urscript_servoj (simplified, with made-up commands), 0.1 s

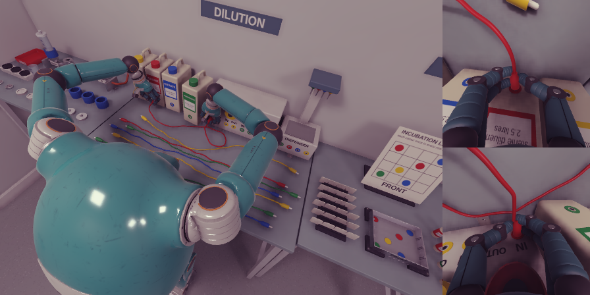R joints 92 30 -74 77 77 -70 -23, 568 28 50, 24 19 -95, -2 98 20, 4, tips 0 -12 144, 12 4 144, -12 13 146. L joints 69 74 -59 88 88 -69 -61, 561 354 50, 25 -13 -96, 2 99 -13, 6, tips 0 10 143, 12 -10 146, -12 -14 146. Torso joints 471. Base. Camera -150 -292 784, 61 20 -76, 41 -91 8
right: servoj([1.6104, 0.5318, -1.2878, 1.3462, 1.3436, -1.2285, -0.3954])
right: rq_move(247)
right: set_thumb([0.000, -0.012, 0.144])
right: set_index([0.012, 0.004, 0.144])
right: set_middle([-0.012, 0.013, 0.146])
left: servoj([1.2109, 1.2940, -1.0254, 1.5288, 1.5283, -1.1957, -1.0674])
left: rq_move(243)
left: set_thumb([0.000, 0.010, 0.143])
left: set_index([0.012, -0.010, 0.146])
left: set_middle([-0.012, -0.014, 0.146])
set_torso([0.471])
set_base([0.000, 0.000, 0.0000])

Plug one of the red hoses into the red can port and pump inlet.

right: servoj([1.6093, 0.5286, -1.2875, 1.3382, 1.3470, -1.2283, -0.4015])
right: rq_move(255)
right: set_thumb([0.000, 0.022, 0.121])
right: set_index([0.012, -0.022, 0.129])
right: set_middle([-0.012, -0.018, 0.129])
left: servoj([1.2283, 1.2671, -1.0249, 1.4819, 1.5243, -1.2026, -1.0844])
left: rq_move(255)
left: set_thumb([0.000, -0.028, 0.113])
left: set_index([0.012, 0.023, 0.125])
left: set_middle([-0.012, 0.022, 0.125])
set_base([0.000, 0.000, 0.0004])
